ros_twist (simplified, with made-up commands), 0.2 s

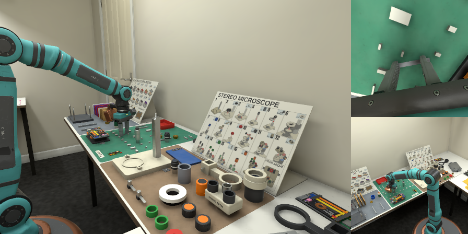R 581 -243 792, 0 0 -100, -98 18 0, 42. Base. Camera -507 -795 1182, 94 22 -24, 23 -97 0

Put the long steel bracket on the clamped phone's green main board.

twist: {linear: {x: -0.012, y: 0.001, z: -0.001}, angular: {x: 0.01, y: 0.03, z: 0.92}}
gripper: {position: 0.042}
cmd_vel: {linear: {x: 0.000, y: 0.000}, angular: {z: 0.00}}
